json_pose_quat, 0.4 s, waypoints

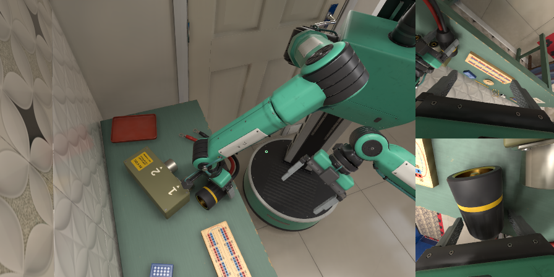R 531 -331 833, -10 29 -95, -35 -91 -24, 92. L 522 -106 995, 50 -38 -78, 36 91 -21, 110. Camera 892 -258 1624, -54 -21 -82, -42 90 5
{"right": {"position": [0.531, -0.331, 0.833], "rotation": [0.135, -0.973, 0.170, 0.076], "gripper": 0.092}, "left": {"position": [0.522, -0.106, 0.995], "rotation": [0.293, 0.142, 0.932, -0.158], "gripper": 0.110}}

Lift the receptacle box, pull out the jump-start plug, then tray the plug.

{"right": {"position": [0.531, -0.329, 0.827], "rotation": [0.134, -0.973, 0.171, 0.077]}}
